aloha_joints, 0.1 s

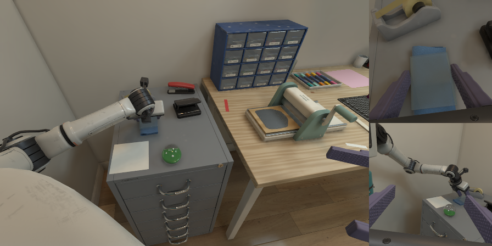R joints 28 29 -9 101 -59 89 -54, 396 -78 277, -21 98 -7, 98 21 -6, 128. L joints 21 53 -23 99 -161 81 68, 536 510 34, 45 46 -77, 72 -70 0, 75. Torso joints 317. Camera 139 48 533, 61 42 -67, 57 -82 0
[0.365, 0.924, -0.407, 1.728, -2.804, 1.415, 1.183, 0.59, 0.485, 0.507, -0.157, 1.765, -1.033, 1.557, -0.943, 1.00, 0.317]

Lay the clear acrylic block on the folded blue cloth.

[0.358, 0.919, -0.412, 1.718, -2.813, 1.401, 1.188, 0.51, 0.484, 0.507, -0.157, 1.765, -1.033, 1.557, -0.943, 1.00, 0.317]
